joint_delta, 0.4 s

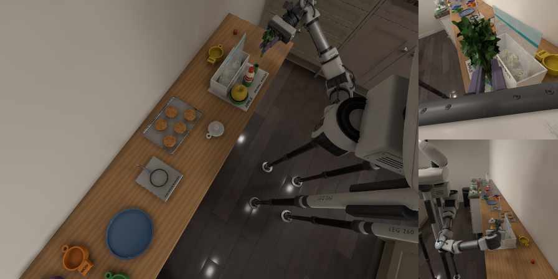R joints 104 63 -63 87 -46 103 -71, 553 -328 1068, 37 87 -33, 92 -39 1, 13. Torso joints 687. Base. Camera 527 347 1700, 10 -30 -95, -91 -41 3

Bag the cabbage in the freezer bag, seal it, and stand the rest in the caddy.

R478501444460543535429498 T502
